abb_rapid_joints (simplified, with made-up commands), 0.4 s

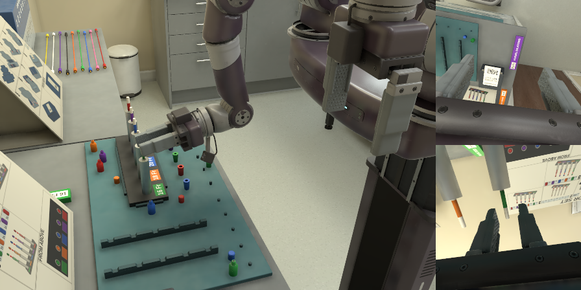R joints -6 40 82 70 0 -93 0, 473 -147 154, 98 10 -17, -10 100 1, 30. L joints 22 -5 -3 139 0 50 -22, 269 275 406, 0 1 -100, 0 100 1, 94. Torso joints 915. Base. Camera 556 636 644, -26 -80 -54, -95 30 1
T_ROB_R: MoveAbsJ [-5.9,40.5,81.7,70.4,0.1,-92.7,0.3], v10, fine, tool0;
T_ROB_R: g_MoveTo 30.1;
T_ROB_L: MoveAbsJ [22.2,-5.5,-3.3,138.8,-0.5,49.7,-21.9], v10, fine, tool0;
T_ROB_L: g_MoveTo 94.0;
Set_torso [914.5];
Set_base [0.0,0.0,0.0];

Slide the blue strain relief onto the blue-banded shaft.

T_ROB_R: MoveAbsJ [-6.1,21.2,76.8,90.4,0.2,-73.9,1.1], v200, fine, tool0;
Set_base [-0.1,0.0,0.0];
